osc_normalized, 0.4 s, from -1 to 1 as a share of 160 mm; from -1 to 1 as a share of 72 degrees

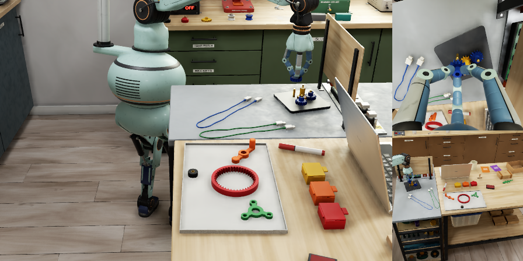R -190 -668 986, -1 0 -100, -24 -97 0, 13, tips 0 -15 146, 13 6 145, -12 6 146. Base. Camera -1768 -1000 1621, 80 37 -48, 42 -91 0

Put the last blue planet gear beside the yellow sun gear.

[0.025, 0.011, -0.136, 0.007, 0.015, 0.001, 1.00, 0.000, 0.000, 0.000, 0.000, 0.000, 0.000, 0.000, 0.000, 0.000, 0.000, 0.000, 0.000]
